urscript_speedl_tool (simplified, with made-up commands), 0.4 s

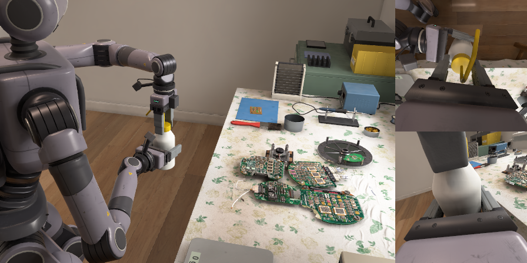R -85 641 1140, 48 9 87, 88 0 -48, 74. L -95 557 1118, -1 100 0, 40 0 92, 53. Camera 743, 1 46 89, 100 -3 0

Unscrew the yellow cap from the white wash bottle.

right: speedl(in_tool([0.000, 0.000, 0.000, 0.00, 0.00, 0.00]), a=5)
right: rq_move(69)
left: speedl(in_tool([-0.001, 0.000, 0.000, 0.00, 0.01, 0.00]), a=5)
left: rq_move(167)
